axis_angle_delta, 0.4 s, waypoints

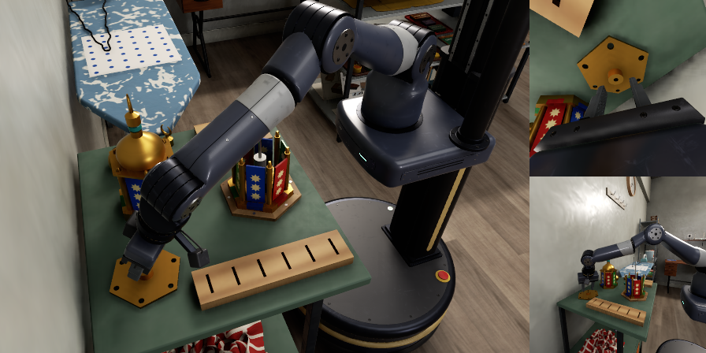R 712 246 44, 32 -24 -91, 60 80 0, 44. Base. Camera 671 752 683, -25 -68 -68, -94 34 0

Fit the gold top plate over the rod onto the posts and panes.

position: 0.0 0.0 -2.3; rotation: -0.34 -0.94 0.09 0.5
base: 0.0 0.0 0.0
